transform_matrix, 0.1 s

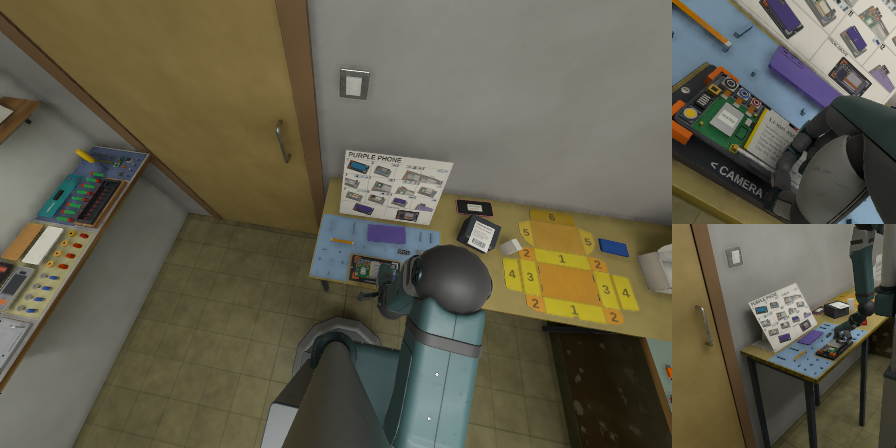R 66 422 21, -3 0 -100, 10 99 0, 0, tips 18 38 107, 19 52 108, 6 44 70. Base. Head 100 66. Camera -71 232 908, -7 40 -91, 98 18 0
matrix: -0.994 0.100 -0.034 0.066 0.100 0.995 0.004 0.422 0.034 0.000 -0.999 0.021; gripper: 0.000; thumb: 0.018 0.038 0.107; index: 0.019 0.052 0.108; middle: 0.006 0.044 0.070
base: 0.000 0.000 0.000
head: 1.752 1.151

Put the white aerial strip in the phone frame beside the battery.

matrix: -0.994 0.107 -0.036 0.066 0.107 0.994 0.003 0.422 0.036 -0.001 -0.999 0.021; thumb: 0.017 0.036 0.107; index: 0.019 0.054 0.108
head: 1.749 1.150
